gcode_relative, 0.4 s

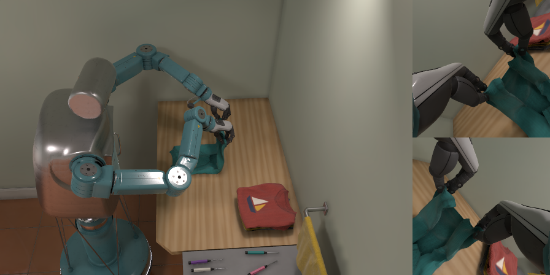R 606 57 962, 16 -1 -99, 97 17 15, 1, tips 14 36 125, 20 51 126, 4 52 127. L 615 185 961, 16 -1 -99, -94 31 -16, 0, tips 14 -37 124, 25 -49 125, 3 -48 125. Base. Camera 337 -1163 2220, 11 70 -71, 99 -14 2

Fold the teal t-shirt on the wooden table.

T1 G91 G1 X-39.9 Y2.9 Z-0.8 A0.0 B-1.7 C0.0 S0.0
T2 G91 G1 X-40.2 Y2.7 Z-0.2 A0.0 B-1.2 C0.1 S0.0
